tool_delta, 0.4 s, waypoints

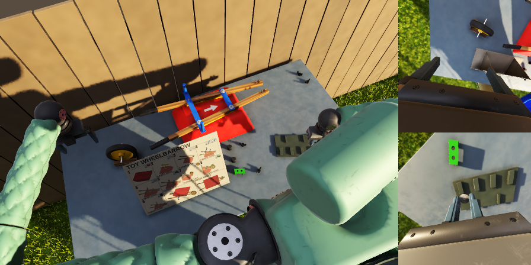R 458 1205 613, 0 100 0, -100 0 0, 23. L -518 899 482, 0 100 0, 94 0 35, 110. Base. Camera 1303, -7 87 50, 100 8 0

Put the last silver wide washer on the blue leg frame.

R487601452500500492477 L501499501 B500500500
